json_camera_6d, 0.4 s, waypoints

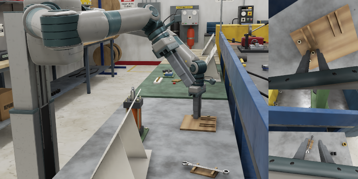R 186 -28 1086, 56 83 -2, -36 22 -91, 38. L 332 138 1709, 2 97 23, -53 21 -82, 25. Base. Camera 561, -3 -97 -23
{"right": {"position": [0.186, -0.028, 1.086], "rotation": [0.749, -0.512, -0.421, -0.357, 0.223, -0.907], "gripper": 0.038}, "left": {"position": [0.332, 0.138, 1.709], "rotation": [0.848, 0.101, -0.521, -0.530, 0.206, -0.822], "gripper": 0.025}, "base": [0.000, 0.000, 0.000]}

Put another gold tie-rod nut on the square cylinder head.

{"right": {"position": [0.186, -0.028, 1.086], "rotation": [0.749, -0.512, -0.421, -0.357, 0.223, -0.907], "gripper": 0.038}, "left": {"position": [0.332, 0.131, 1.707], "rotation": [0.848, 0.103, -0.520, -0.530, 0.206, -0.823], "gripper": 0.000}, "base": [0.000, 0.000, 0.000]}
